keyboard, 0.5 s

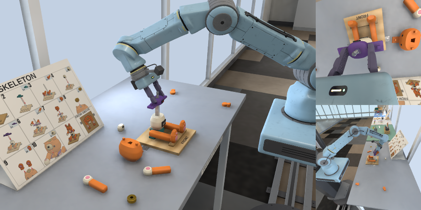R -15 436 932, 47 85 -24, -46 0 -89, 48. Camera 599, 0 44 90, 100 0 0

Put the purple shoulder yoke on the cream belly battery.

> f47 x9
